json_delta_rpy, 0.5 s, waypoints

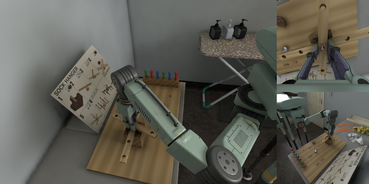R 692 21 156, 0 0 -100, 50 87 0, 23. Base. Camera 600 451 757, 9 -71 -70, -100 -4 -9

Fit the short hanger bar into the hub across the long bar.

{"arm": {"position": {"x": -0.9, "y": -0.3, "z": -2.7}, "rotation": {"roll": 0.3, "pitch": 0.1, "yaw": -1.6}, "grip": 0.00}}
